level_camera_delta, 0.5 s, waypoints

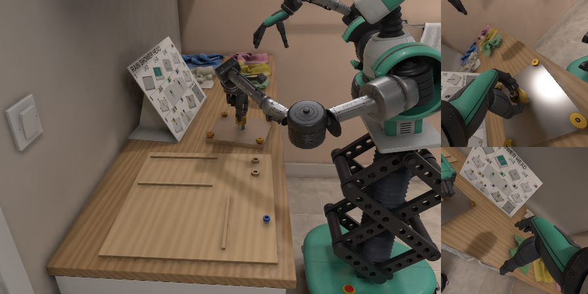R 190 386 1501, 0 100 0, -100 0 10, 96, tips 15 -12 123, 21 106 124, 4 106 125, -13 107 122, -28 104 102. L 54 552 1208, 0 100 0, -27 0 -96, 37, tips 17 -22 124, 24 -74 125, 6 -74 125, -9 -40 61, -21 -39 55. Base. Camera 625, -1 49 87, 100 3 0

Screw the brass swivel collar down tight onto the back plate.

R500500500 L502501501500404500503t498502500i500500500m501500500r499500503l500500503 B500500500
